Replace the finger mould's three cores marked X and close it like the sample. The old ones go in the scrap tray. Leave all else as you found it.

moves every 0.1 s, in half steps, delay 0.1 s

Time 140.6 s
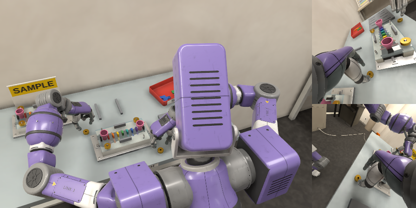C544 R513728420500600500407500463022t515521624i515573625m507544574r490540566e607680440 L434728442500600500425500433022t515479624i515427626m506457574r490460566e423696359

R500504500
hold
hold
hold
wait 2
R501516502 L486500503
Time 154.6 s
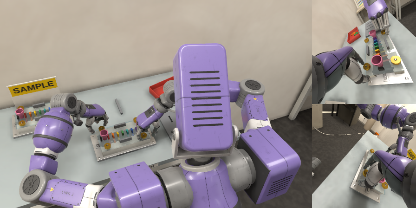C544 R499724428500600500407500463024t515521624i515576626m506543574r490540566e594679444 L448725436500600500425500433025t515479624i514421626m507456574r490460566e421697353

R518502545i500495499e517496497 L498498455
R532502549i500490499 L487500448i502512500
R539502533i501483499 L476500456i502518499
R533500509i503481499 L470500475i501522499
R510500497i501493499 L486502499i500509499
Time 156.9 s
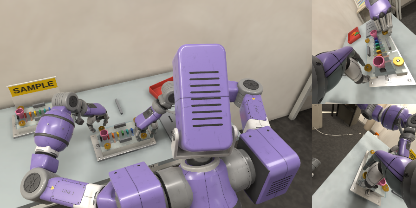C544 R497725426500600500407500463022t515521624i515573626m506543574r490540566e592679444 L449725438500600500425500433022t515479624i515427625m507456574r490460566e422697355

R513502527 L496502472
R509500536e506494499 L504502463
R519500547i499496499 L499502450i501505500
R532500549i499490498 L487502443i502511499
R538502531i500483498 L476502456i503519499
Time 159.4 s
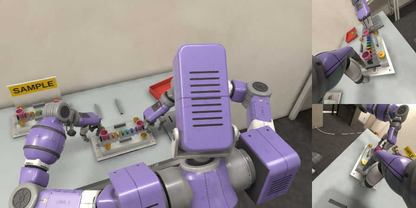C544 R505725436500600500407500463019t515521624i516566624m506543574r490540566e600680442 L445725427500600500426500433018t515479624i516434624m507456574r490460566e419696343

R504500450e504492500 L481500543i499495501e507496542
R488502458i499510502e488496502 L497502540i498490502
R467502477i499508501e467498507 L524502535i499490501
R458502491i500502500 L536500523i500497500
R467500498i500499500 L532500512
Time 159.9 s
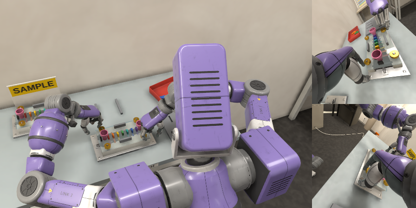C544 R502725427500600500407500463022t515521624i515573626m506543575r490540566e597678443 L445725436500600500425500433022t515479624i515427626m507456574r490460566e421697353

R491498509 L510500494i500502500
R513500518 L495500480
R517500530 L496500468
R510500538 L505500460
R517502546i499492499 L500502454i502508499
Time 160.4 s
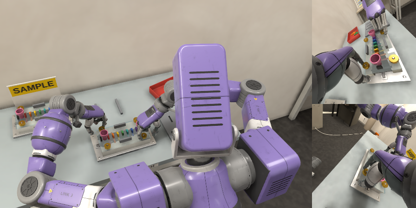C544 R500725429500600500407500463025t515521624i516579626m506543575r490540566e595679444 L448725435500600500426500433025t515479624i513420626m507456574r490460566e420697351

R530502541i499486499 L485502453i503515499
R535502526i501481498 L475500464i502521499
R529502507i503480498 L471500482i501523498
R507502487i501494499 L487502510i500507499
R492500474i500502501e492492502 L499502531i499497500
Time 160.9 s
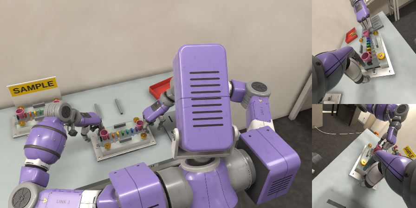C544 R505725437500600500407500463020t515521624i515568624m506543574r490540566e600680442 L445725426500600500426500433019t515479624i516433625m507456574r490460566e418696342

R495500459i500505501e498492501 L491500542i499494501
R502500451i500507501e504492500 L480498541i499493501
R488502458i499510502 L496502541i498489502
R466502480i499507501 L523504533i499490501
R458500491i500501500 L536500523i499495500
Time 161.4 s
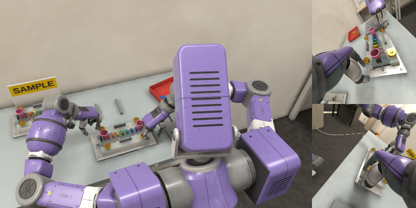C544 R504725428500600500407500463022t515521624i515572625m506543575r490540566e599678443 L443725435500600500425500433021t515479624i515430625m507456574r490460566e420697351

R467500498 L532498512i500499500
R493500508i500499500 L510500494i500502500
R513500518i500499500 L494502478
R517500530 L496500468i500502500
R509500536 L506500462
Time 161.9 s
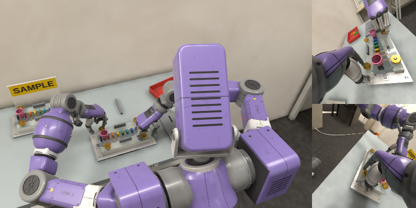C544 R499725428500600500407500463023t515521624i515574626m506543575r490540566e594679444 L448725436500600500426500433023t515479624i515425625m507456574r490460566e421698353

R517500543i499495499 L501502456i502506500
R530502545 L494502448m499500500
R535502529i500483499 L478500462i504519499
R529502507i503481499 L472500479i502525498
R507500487e506492499 L484502509i500512498
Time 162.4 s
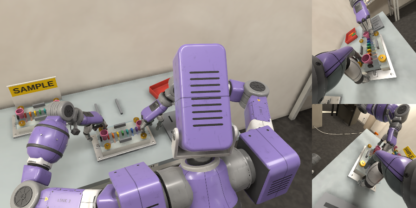C544 R504725437500600500407500463024t515521624i514576625m506543574r490540566e599680443 L447725427500600500425500433024t515479624i516423626m506456574r490460566e418697343

R490500474i500500501e492490502 L499502531i499499500
R495500459i500504501e498492501 L491500542i499495501
R505500451 L480500541i499494501
R488504458i499510501 L496502541i498489502
R465502478i499507500 L524502535i498490502
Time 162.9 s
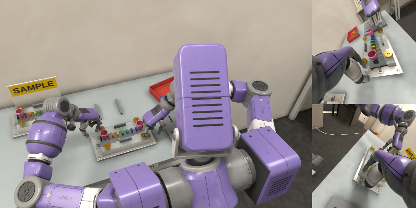C544 R505725429500600500407500463020t515521624i516568625m506543575r490540566e600679442 L443725433500600500425500433018t515479624i516434624m506456574r490460566e420697349

R460500490i500501500 L536500523
R467500498500498500500 L533500514501498502500e502498512
R476500507500488500500 L524500502502488499500i500502499
R485498511500476500500 L518498495502478499500
R489498513500470500500 L514498492500472500500i500503499
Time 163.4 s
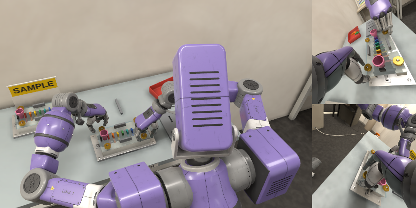C544 R497725427500600500408500460022t515521624i516573625m506543574r490540566e592679444 L449725438500600500427500431023t515479624i515425626m506456574r490460566e421698354

R491500512500474500500 L511500491500472500500i500501500
R495500507500484500500 L508500493500482500500
L503500496
R500500500500498500500
hold
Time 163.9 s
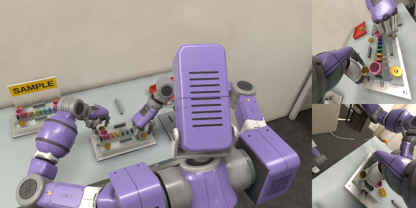C544 R495725429500600500417500444022t515521624i515573625m506543574r490540566e587681444 L452725436500600500441500419022t515479624i515427625m506456574r490460566e420698350

hold
hold
Rt500504500i499495500 Lt500495500i500505500
hold
Rt501504500i500495500 Li500505500
Rt500503500i500494500 Lt500496500i500505500
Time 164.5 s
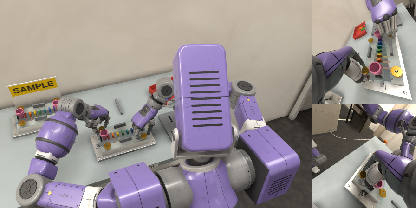C544 R495725429500600500417500444017t515525624i515569626m506543574r490540566e587681444 L452725436500600500441500419016t515475624i515431625m506456574r490460566e420698350

Rt500503500i500494500 Lt500496500i500505500
Rt500503500i500494500 Lt500496500i500505500
Rt500503500i500499499 Lt499500500i500502500
Rt500501500i501496499 Lt500494499i501508498m500500499r500500499
Rt500505499i501491498m500500499r500500499 Lt501489497i502513496m500500497r500500497
Rt501510497i502485496m500500497r500500497 Lt501485496i502516495
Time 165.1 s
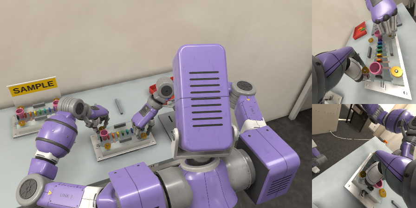C544 R495725429500600500417500444012t515528624i515565626m506543575r490540566e587681444 L452725437500600500441500419011t515472625i515435626m506456574r490460566e420698350

Rt501513497i503483495 Lm500500497r500500497
Rm500500497r500500497 Lt501486496m500500497r500500497
R501500502500506500500m500500497r500500497e509494500 L500500500500506500500m500500497
R501500502500518500500m500500497e513488499 L500500500500516500500m500500497r500500497
R502500499500526500500m500500497r500500497 L500500500500526500500
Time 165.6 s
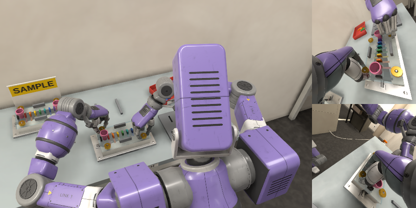C544 R495725429500600500416500445010t515529624i516564626m506543571r490540562e587681444 L452725437500600500440500420010t515471624i515435626m506456569r490460561e420698350

R502500499500528500500 L500500500500530500500m500500497r500499497
R501500502500530500500m500500497r500501497 L500500500500530500500
R501500502500530500500t503513496i501484495m500500497 L500500500500530500500t500487496m500500497r500499498
R501500502500530500500t504513496m500500497 L500500500500528500500
R501500502500530500500m500500497r500501499 L500500500500528500500m500499498r500499499
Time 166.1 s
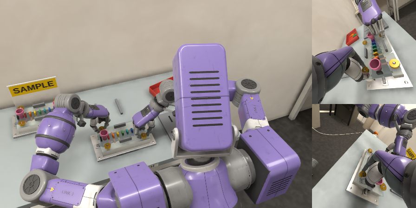C544 R495725429500600500406500467009t513530624i516562626m506544566r490541557e591678444 L452725437500600500422500437008t516469624i515436625m506456565r490459557e422698354

R501500502500524500500m500501498 L500500500500524500500
R501500502501512502500t502512497r500501499e504490500 Lt500489497i502513496m500499499r500499499
Ri503485495m500501499r499501499 Lr500499499
R503500501500502500500
hold
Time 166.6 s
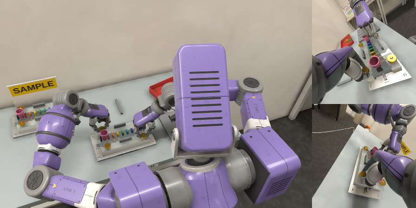C544 R495725429499600500402499482008t513530624i516561626m506545563r490543556e592676444 L452725437500600501413501450007t517468624i515437625m506455563r490457556e423698358

hold
R501502502t504510497i501488496 Lt499490497i502511497
Rt501504499i500495499 L500502500t500496499i501504499
Rt501500500i500499500 Lt500499500i500501500
Rt500496500i500504500m500500501r500500501 Lt500504500i499496500m500500501r500501501
Rt501494501i500507500m500499503r500499502 Lt499506500i499494500m500501503r500501503
R500498500t501492500i499510499m500499505r500499505 L502498499t499509500i500492500m500501505r500501505
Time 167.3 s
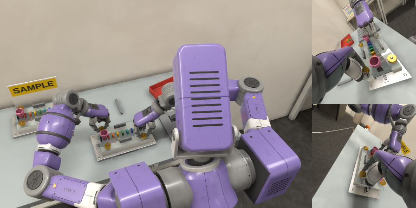C544 R495725429500600500401499483010t513529624i517563626m506545563r489543556e593676444 L452725437500600501413500450009t517470624i515436625m506455563r490457556e423698358

R500486500t502488501i499512500m500499507r501498506 L502484499t498512500i500489500m500501507r500501505
R500470500t501491500m500500506r501498506 L499464498m500500506r500501505
R506450503t501495500i499505500m500500506r500499505 L494444490500496500500m500500505r500501505
R514436508500504500500r500500503 L488434479498492501500m500500503r500501504
R527436515500514500500r500500502 L477438463498482501500m500500502
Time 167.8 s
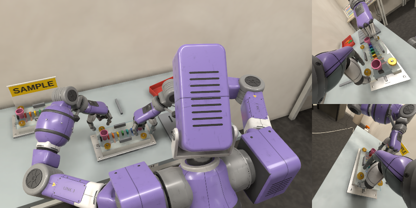C544 R496719429500600500401500483029t514516624i516577626m506544572r490540564e593674444 L451718436500600500414500449028t515483624i515423625m506456572r490459563e422696358

R539446524500524500500m500500501 L470448446500472500500
R549454530499530498500e552466487 L464456435500466500500e471470415
R554456531499532498500 L463458434500464500500m500500501
R555456533500532500500 L463460434499466498500
R553458532500530500500 L464462435499468498500
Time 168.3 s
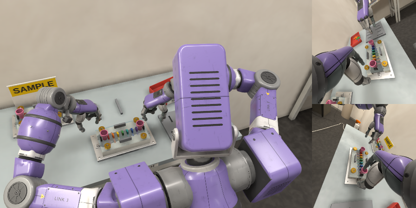C544 R506705436500600499400500504030t515516624i515577626m506543574r490540566e604666441 L444705422499600500429500430029t515484624i515423625m506456574r490460566e416688342

R545466527502524499500 L469468444499472498500
R531476519501518497500 L477476460500480500500
R515490510 L488488479500490500500
R505496504
R500500500500500500500
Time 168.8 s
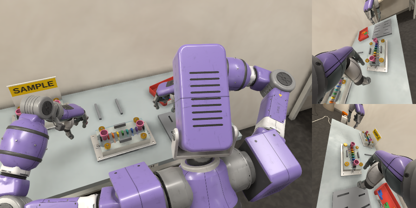C544 R516698442500600500403500523030t515516624i515577626m506543574r490540566e613663437 L437698410500600501445500417029t515484624i515423625m506456574r490460566e415681326

hold
hold
hold
hold
hold
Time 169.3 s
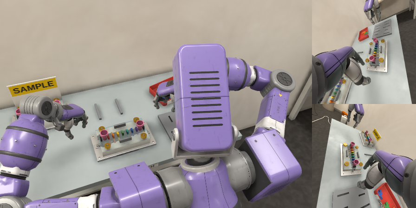C544 R516698442500600500403500523030t515516624i515577626m506543574r490540566e613663437 L437698410500600500445500417029t515484624i515423625m506456574r490460566e415681326

hold
hold
hold
hold
hold
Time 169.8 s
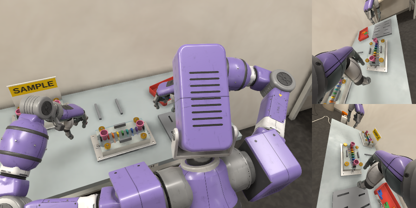C544 R516698442500600500403500523030t515516624i515577626m506543574r490540566e613663437 L437698410500600500445500417029t515484624i515423625m506456574r490460566e415681326

done
